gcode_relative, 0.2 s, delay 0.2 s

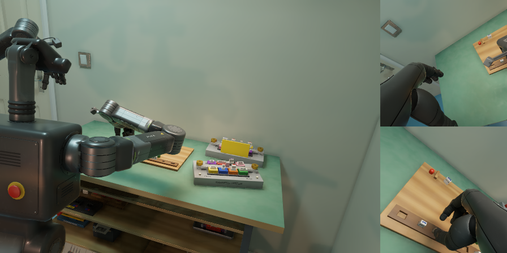R 541 -102 79, 6 -1 -100, 97 -22 6, 8, tips 15 31 124, 16 63 125, 6 43 74, -10 40 66, -22 39 59. L 386 125 361, 0 0 -100, -100 0 0, 96, tips 15 12 123, 21 -106 124, 4 -106 125, -13 -107 122, -28 -104 102. Base. Camera -558 -544 598, 93 10 -34, 14 -99 9

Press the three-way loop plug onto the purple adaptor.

T1 G91 G1 X0.1 Y1.5 Z-3.2 A0.0 B0.0 C0.0 S7.5
T2 G91 G1 X0.0 Y-0.8 Z0.1
